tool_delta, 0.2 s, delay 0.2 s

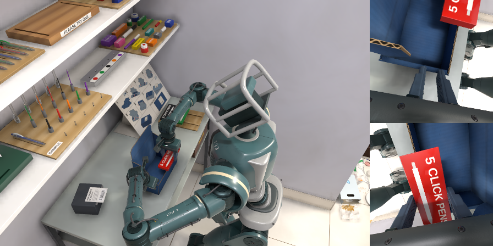R -90 1129 967, 0 100 0, -93 0 37, 55. L -171 1154 818, 16 90 41, 93 0 -36, 21. Base. Camera 1984, -1 68 73, 100 1 0

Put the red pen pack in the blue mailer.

R547544541500501500496 L494500510499498500499 B500500500
